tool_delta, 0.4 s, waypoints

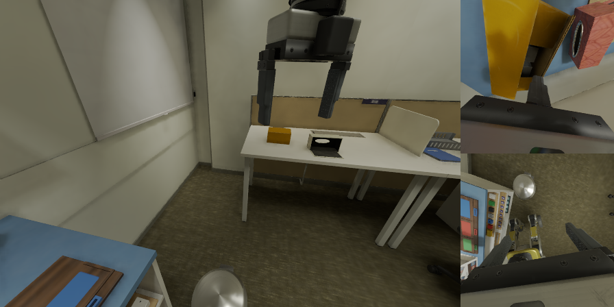R 108 59 263, 0 100 0, 94 0 34, 110. L -712 333 176, -45 88 -13, -53 -38 -76, 0. Base. Head -20 27. Camera 488, 0 45 89, 100 0 0

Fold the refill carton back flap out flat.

R500500500 L505544527517501497500 B500500500
